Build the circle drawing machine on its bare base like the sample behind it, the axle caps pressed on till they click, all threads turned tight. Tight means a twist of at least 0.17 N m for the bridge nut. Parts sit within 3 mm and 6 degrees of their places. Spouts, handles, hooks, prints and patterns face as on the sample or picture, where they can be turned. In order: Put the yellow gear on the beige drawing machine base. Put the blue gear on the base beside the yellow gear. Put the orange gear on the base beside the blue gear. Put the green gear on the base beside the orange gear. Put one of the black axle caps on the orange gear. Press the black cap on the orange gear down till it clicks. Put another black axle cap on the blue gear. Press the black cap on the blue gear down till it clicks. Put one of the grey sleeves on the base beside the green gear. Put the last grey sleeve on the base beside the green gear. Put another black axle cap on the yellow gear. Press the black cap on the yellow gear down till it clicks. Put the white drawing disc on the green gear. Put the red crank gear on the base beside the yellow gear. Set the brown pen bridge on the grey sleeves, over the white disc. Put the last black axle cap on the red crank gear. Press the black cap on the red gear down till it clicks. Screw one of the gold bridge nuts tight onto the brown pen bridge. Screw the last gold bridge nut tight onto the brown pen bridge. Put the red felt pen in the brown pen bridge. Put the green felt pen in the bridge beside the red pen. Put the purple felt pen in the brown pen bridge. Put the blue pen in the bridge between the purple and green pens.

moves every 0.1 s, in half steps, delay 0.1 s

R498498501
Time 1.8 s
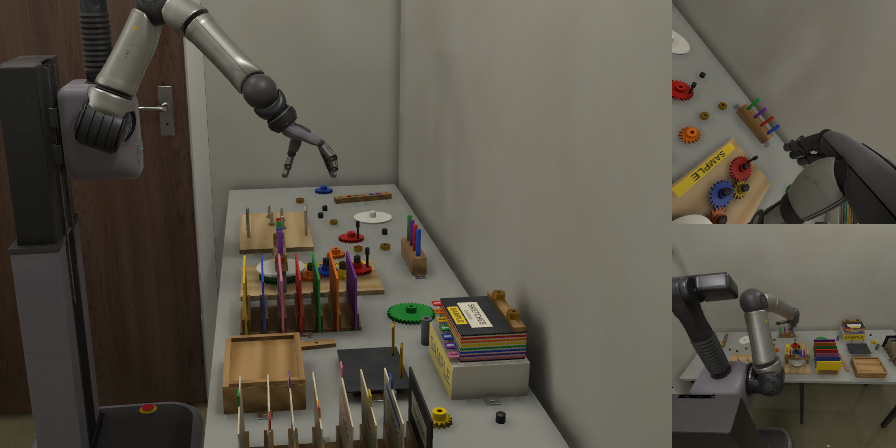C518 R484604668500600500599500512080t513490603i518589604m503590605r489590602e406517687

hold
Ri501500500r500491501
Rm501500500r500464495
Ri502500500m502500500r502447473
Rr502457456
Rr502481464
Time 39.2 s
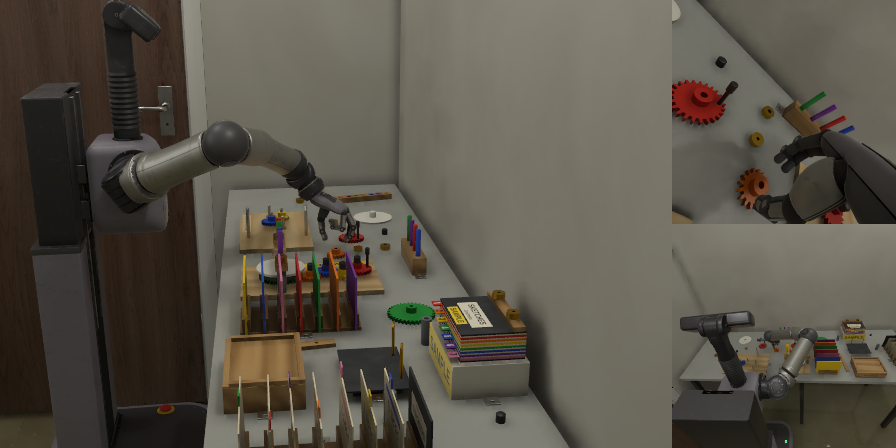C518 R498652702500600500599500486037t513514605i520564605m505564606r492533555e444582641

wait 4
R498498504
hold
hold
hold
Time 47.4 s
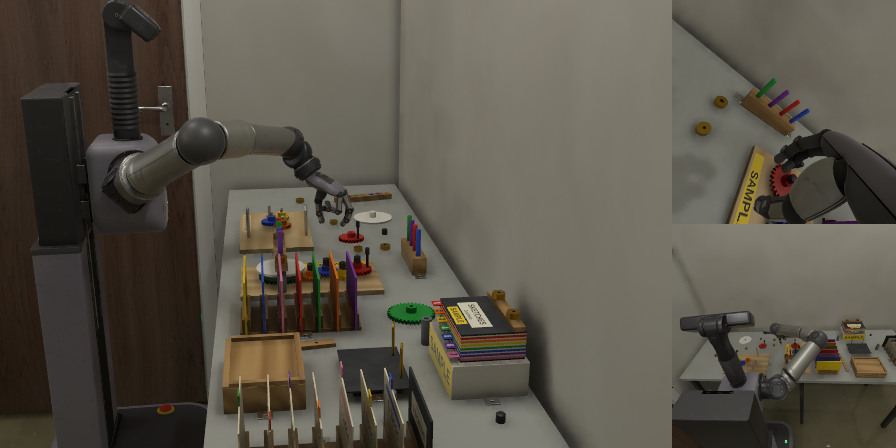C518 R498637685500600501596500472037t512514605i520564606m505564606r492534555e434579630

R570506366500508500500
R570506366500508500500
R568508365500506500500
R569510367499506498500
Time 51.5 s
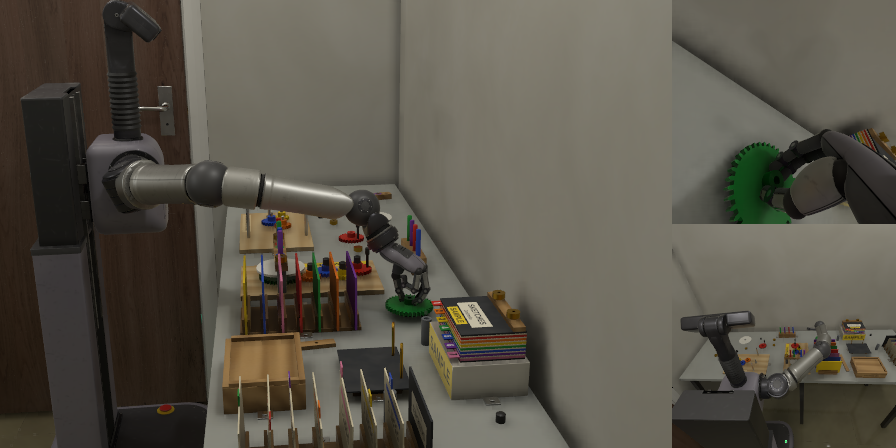C518 R533654618500600500592500460015t513524605i520551606m505551606r492534551e438598624

R436420596t500509498r500501498e452464469
R431426607t500510498
R427434612500498500500m500494498r500501498
R424450618t500511497i499495498
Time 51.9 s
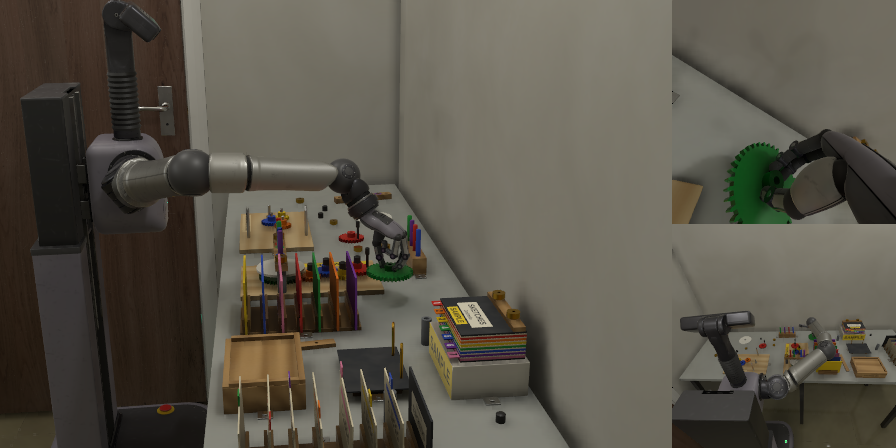C518 R524641633500600500592500461014t513524605i520551606m505551606r492535549e431592619

R422468622r500501499
R420484626r500501499
R420494626
R421496628
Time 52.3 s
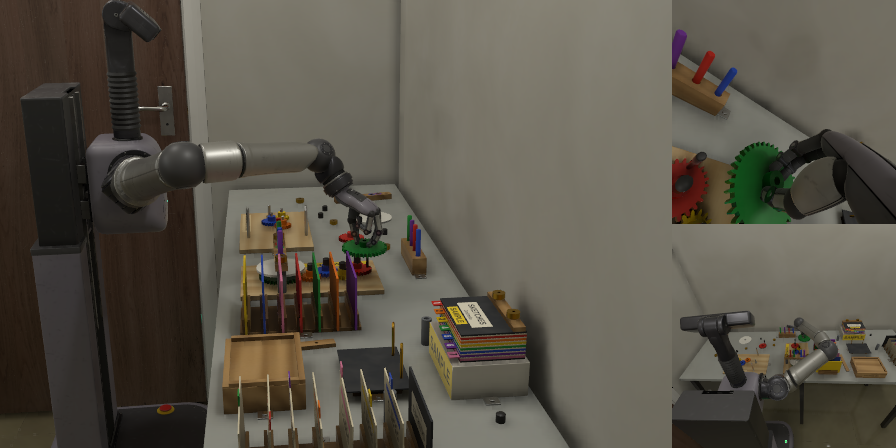C518 R512636652500600500592500461014t512524605i520550605m505552606r492536547e427588618

R420498626
R420498626500498500500
R418500627e527468542
R420500626
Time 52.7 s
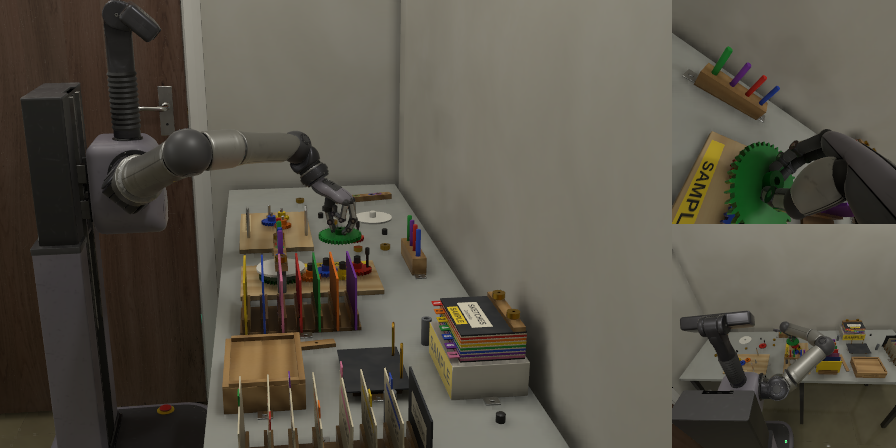C518 R499636672500600500592500462014t512524605i520550605m505552606r492536547e429583622

R420502626
R420506626
R420508626
R421510628
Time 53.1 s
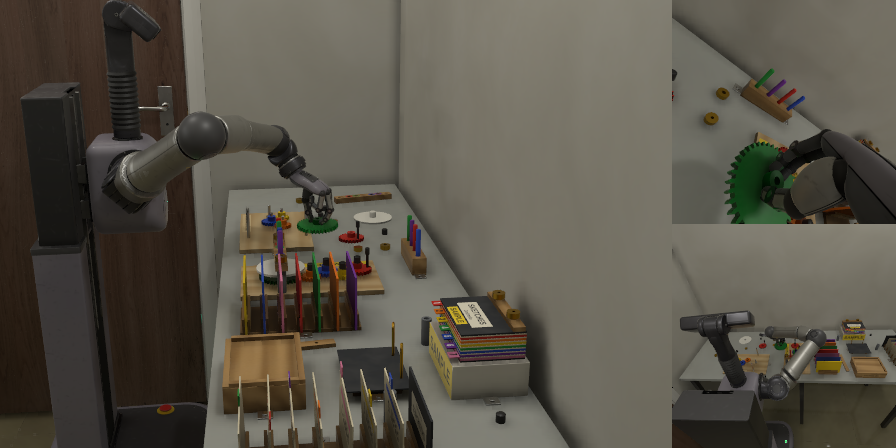C518 R486637692500600499592499462014t512524605i520550605m505552606r492536547e434576632

R421510628
R421512628500498500500
R422512627
R423514624e525488622
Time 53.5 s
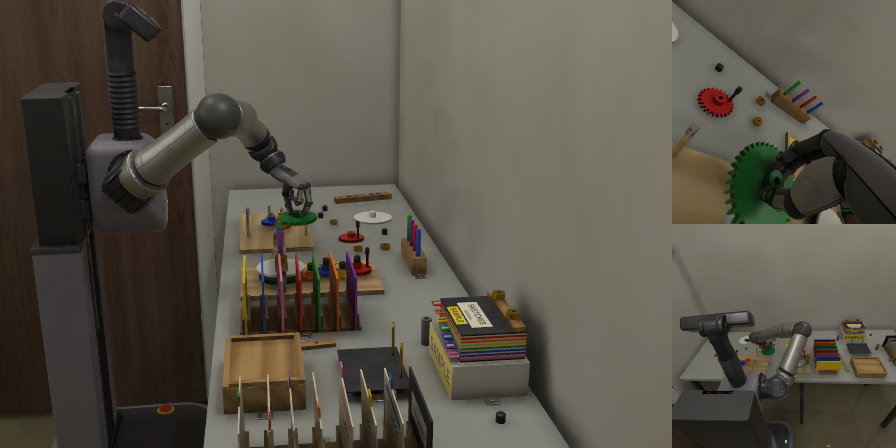C518 R474639713501600499593499462014t512524605i520550605m505552606r492536547e440570649

R425518616
R441526589
R460532557
R480526527
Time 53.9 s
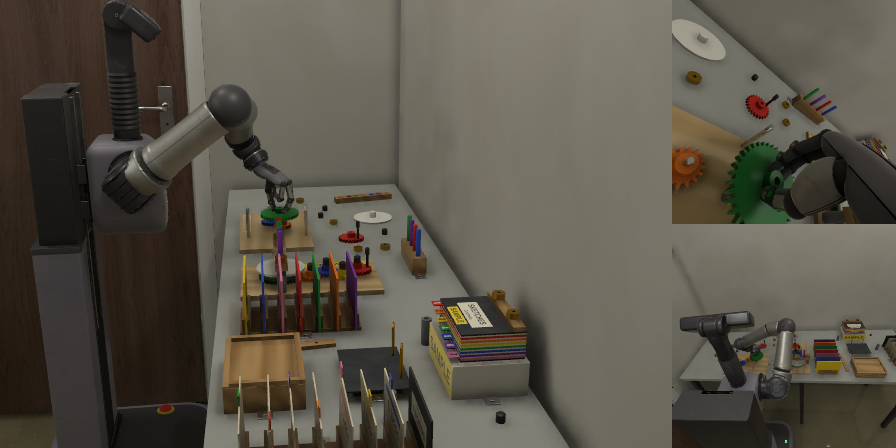C518 R463642730501600499593499463014t512524605i520550605m505552606r492536547e444569668

Rt501508498i500497499m500495498
Rr500500501
hold
hold
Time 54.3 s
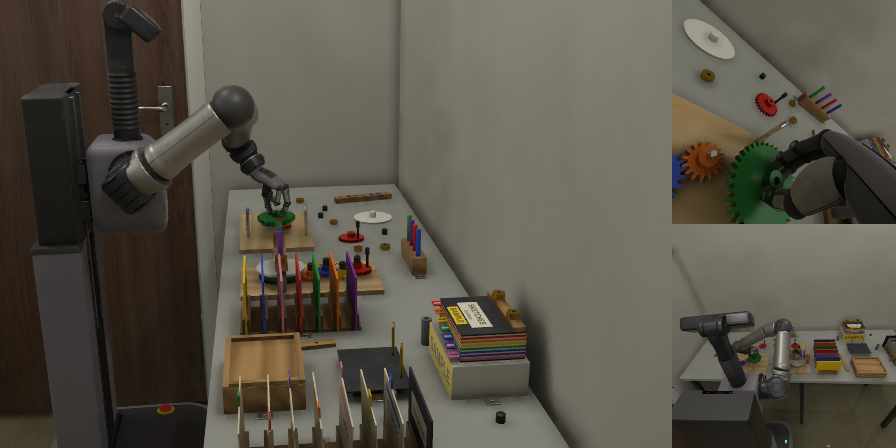C518 R461645732500600499593499463014t512524605i520551605m505552606r492536548e445570673

hold
hold
R500500500
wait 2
R501506497500504500500
R501516497502506499500
R502532499502506499500
R500544500
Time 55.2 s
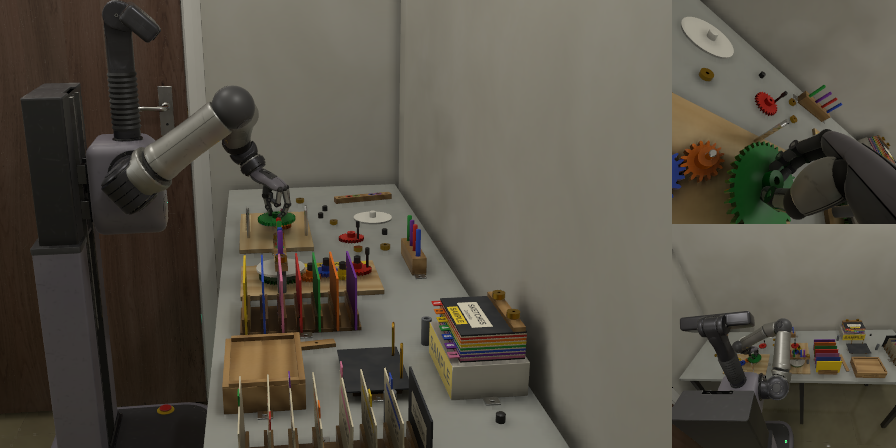C518 R462646732500600500592499461014t512524605i520551605m505552606r492536548e445570673

R499548503
R499546503
R498532501
hold
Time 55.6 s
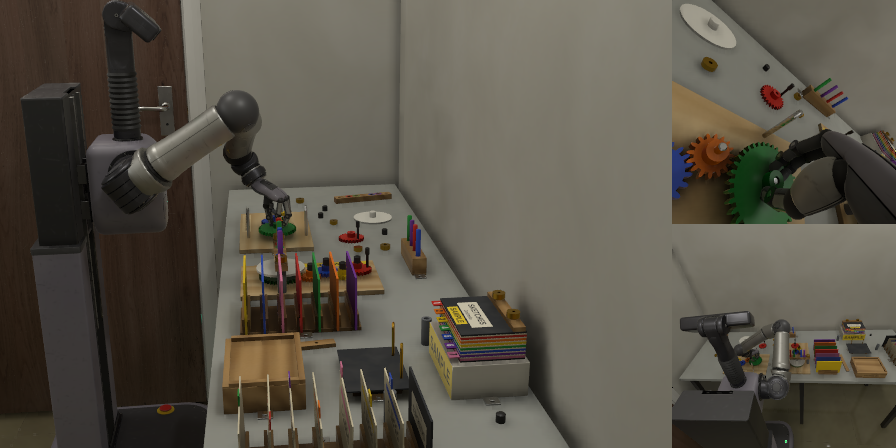C518 R462653732501600500592499460014t512524605i520551605m505552606r492536548e447573675

hold
hold
hold
hold
Rt501504499i499498500m500497499
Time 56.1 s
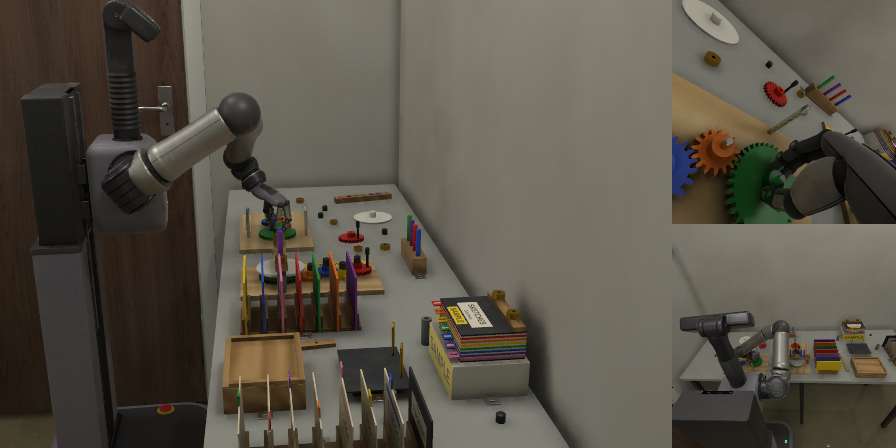C518 R462655732501600500592499460015t512524605i520551605m505551606r492536548e448574676

R500498500t500501500i500500501m500500501
Rt500499500i500502500m500502500
R500494500t500497500i500503500m500503500
R499482503t500496499i500504499m500504499
R501462502t500494500i500508500m500508500r500499502
R509434503500498500500t500497500m500507500r500499504
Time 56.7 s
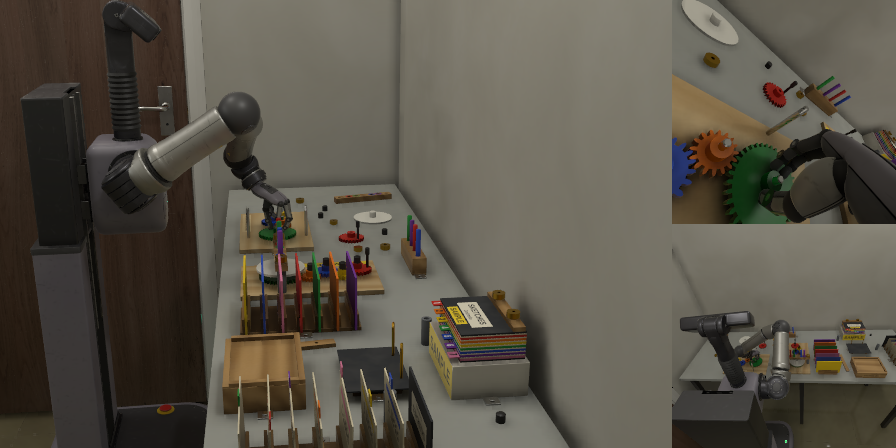C518 R462654732501600500592500460022t512520604i520554605m505555606r492536548e447574676

R525410505500496500500r500498505
R551402510500488500500m500501499r500499504
R581408514500482500500r500499503
R609436517500474500500r500500502
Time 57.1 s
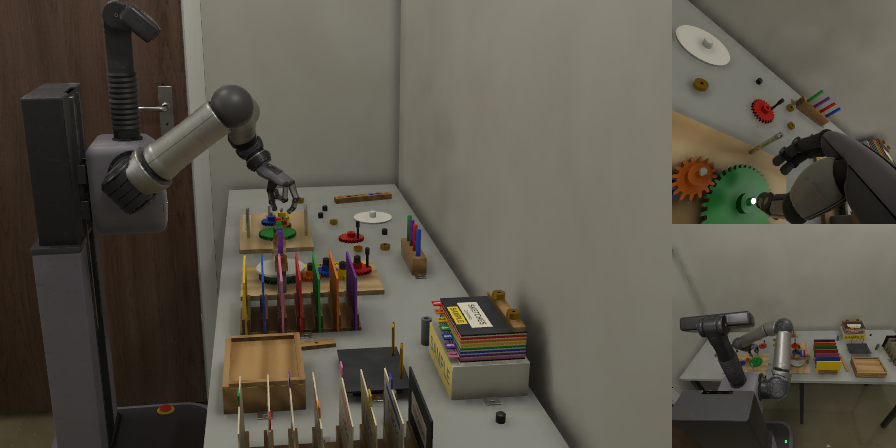C518 R467640733501600500593500463030t512518605i520560606m505561605r492534553e444569671

R628468522500470500500r500500502
R638500522500468500500
R641522523500468500500
R638538522499468498500
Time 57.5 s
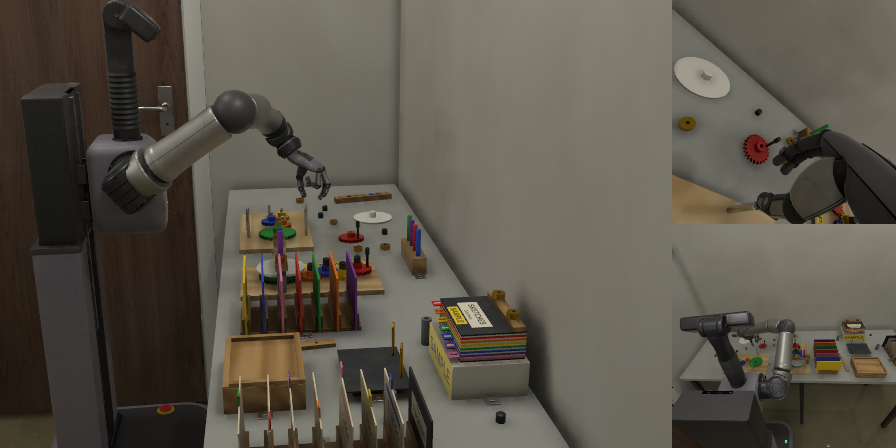C518 R487635736500600500598501479030t512518605i520560606m505561605r492534555e446572669

R637548523499470498500
R635552524501468497500
R634556523501470497500
R631558522501470497500
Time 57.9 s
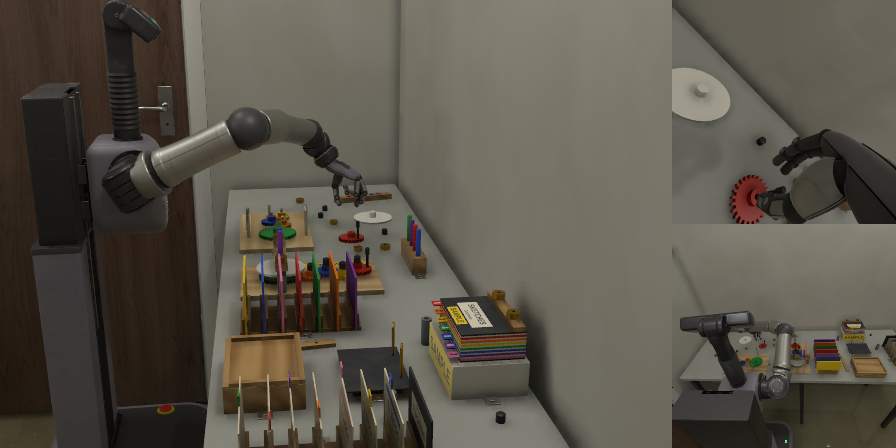C518 R509642740499600500600501495030t512518605i520560606m505561605r492534556e452581673

R621558521501472497500
R590556518502478499500
R555550512502486499500
R526534507
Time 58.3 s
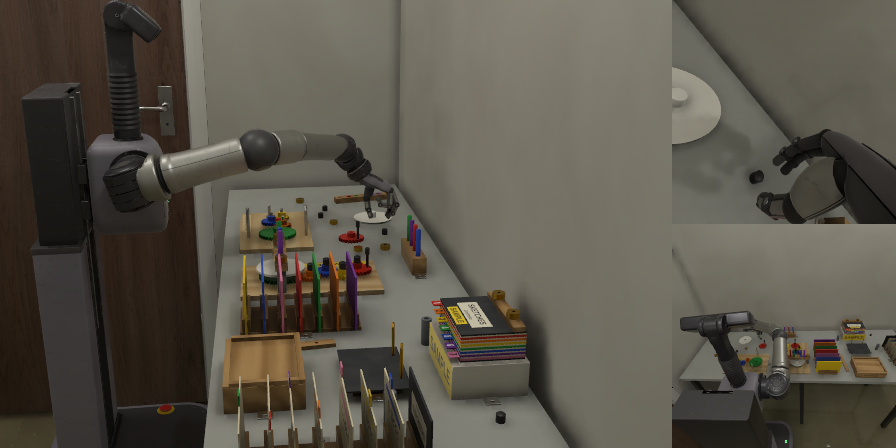C518 R527651743499600500600501510030t512518605i520560606m505561605r492534556e456595681

hold
R501506502
hold
hold
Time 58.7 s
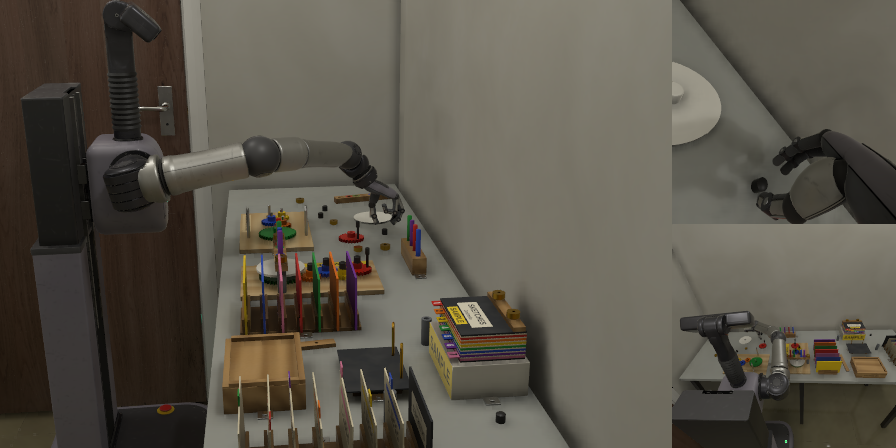C518 R529655743500600501599500512030t512518605i520560606m505561605r492534556e456599684

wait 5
R497508502497500499500t500506500i500494500m500495500
R497520502
R497530502t500505500i500494500m500495500
R497532502t500505500i500494500m500495500
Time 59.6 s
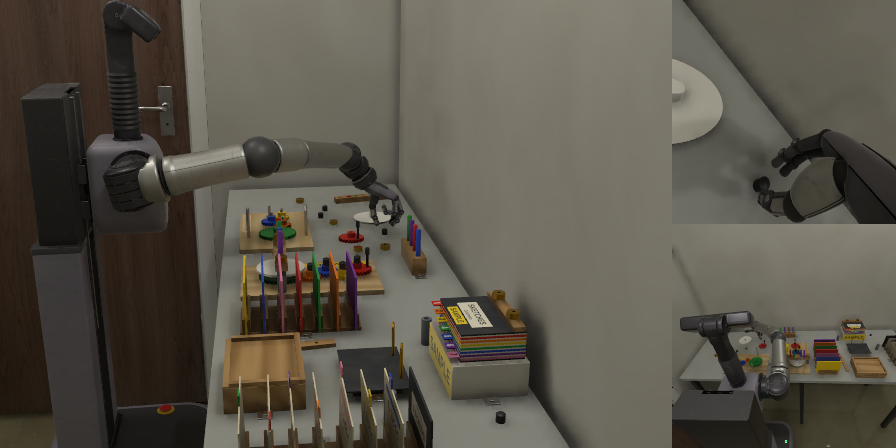C518 R529656743500600500599500512022t512522605i520556606m505557605r492534556e456599684

R496524501t500504500i500494500m500495500
Rt500505500i500493500m500495500
R497504499t500505500i500493500m500495500
Rt500503500i500493500m500495500
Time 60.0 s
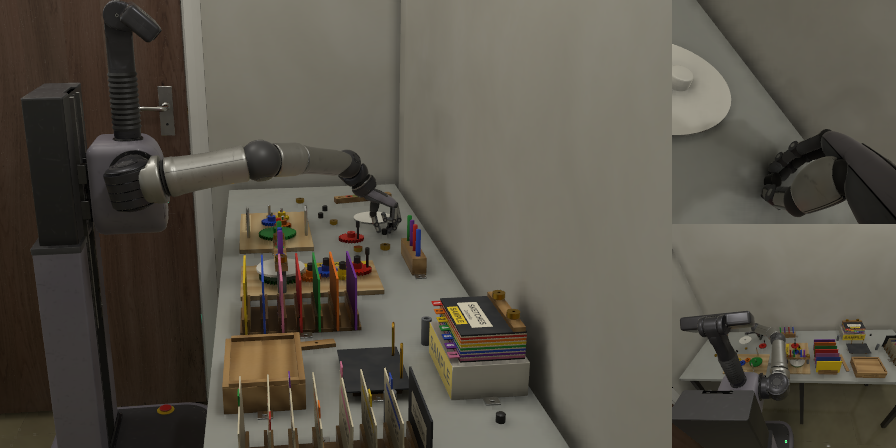C518 R529661743500600499599500512011t512527605i520549606m505551605r492534556e457601685

Rt500503499i499497499m500499499
Rt501508497i498497498m500498498r500500498
Rt501512496i498497498m500497498
R498496501t501510497r500500497
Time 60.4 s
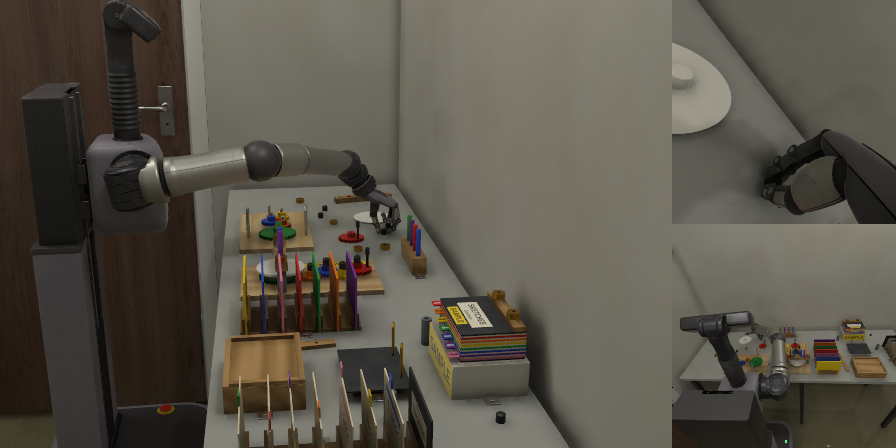C518 R529661743500600499599500512008t512527605i520546606m505550605r492534555e457601684

R498484501t501510497i499494498m500495498
R491468501500498500500r500500498
R464454504500492500500r500500498
R432446506500484500500
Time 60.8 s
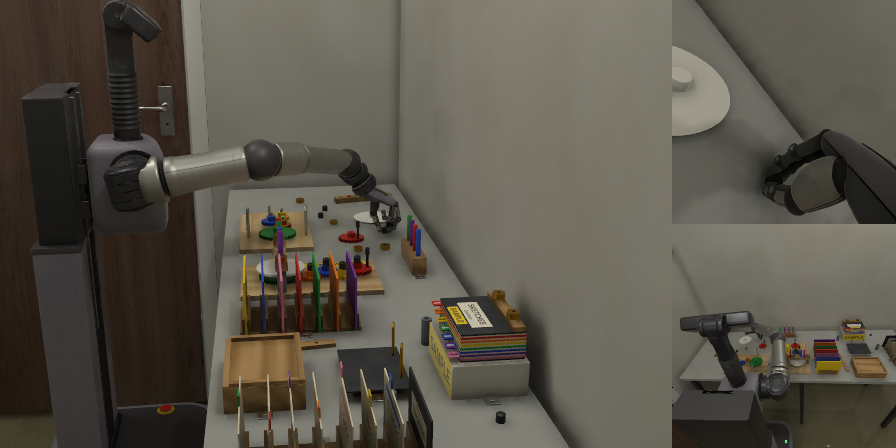C518 R529659743500600499599500512007t512529604i520546606m505550605r492534552e457601684

R398450509500476500500i499495498r500500498
R377460508500472500500e489440428
R365470509500470500500r500500498e485446429
R361474509500468500500e483454437
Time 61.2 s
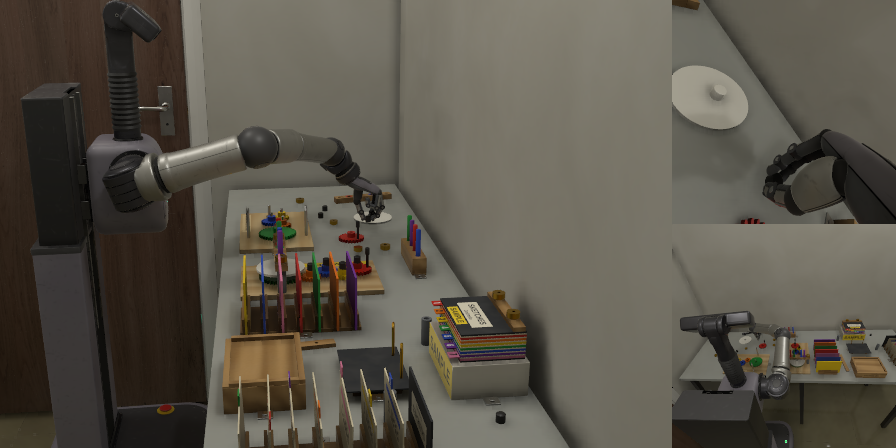C518 R516652744500600499597500522007t512529604i521546606m505550605r492534550e455591675

R358474509500468500500
R356474510500468500500r500501499
R357474512500468500500
R357476512499468503500
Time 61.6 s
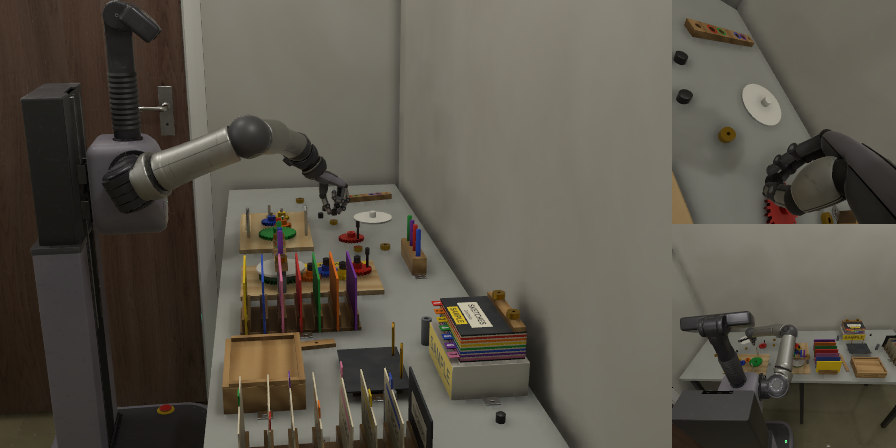C518 R494648746501600500592499539007t512529604i521546605m505550605r492534548e452584666

R363480510499468503500r500501499
R372484509499470503500e487478484
R402500507500476500500
R434514505500484500500
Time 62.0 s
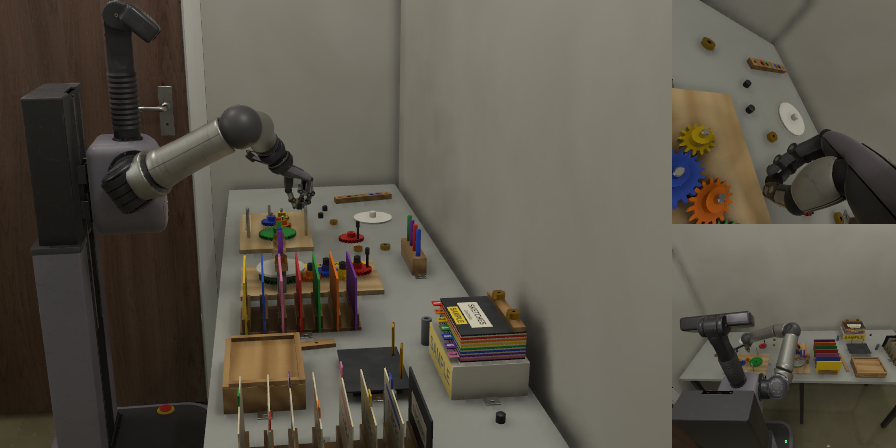C518 R472644747501600500584499554007t512529604i521546605m505550605r492536547e449578662

R464518504
hold
hold
hold
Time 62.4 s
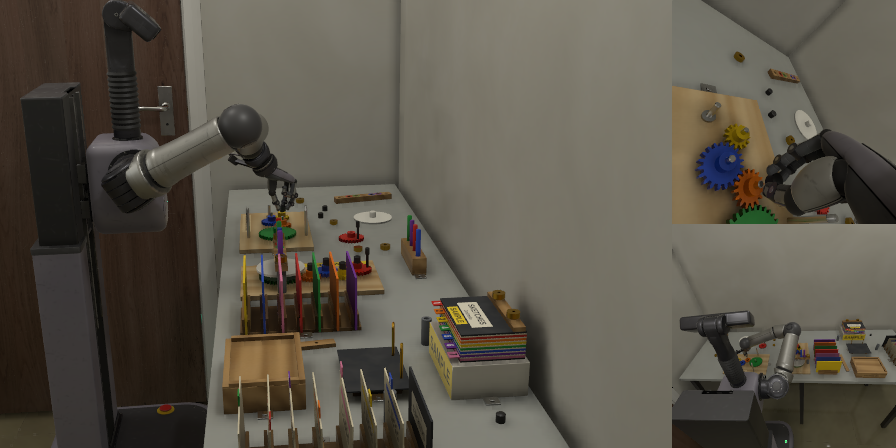C518 R464646748501600500580499560007t512529604i521546605m505550605r492536547e449578662

hold
hold
hold
R501500502
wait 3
R498508501
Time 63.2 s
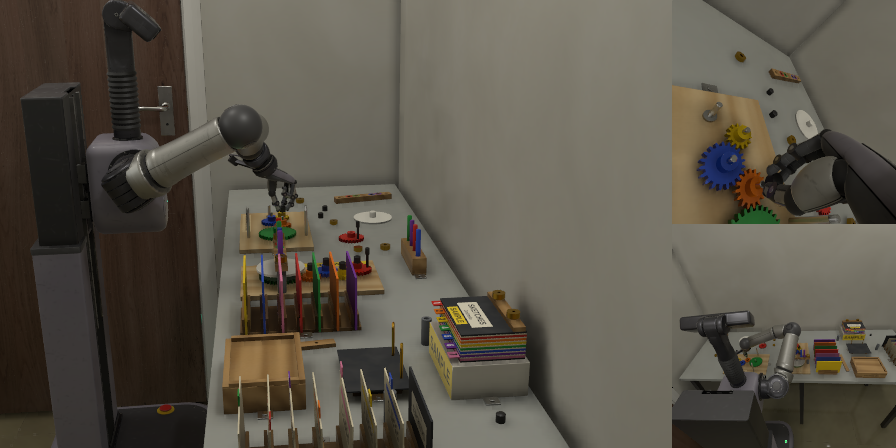C518 R464646748501600500580500560007t512529604i521546605m505550605r492536547e449578662

R498518501
R497526502
R497528502
R498522501
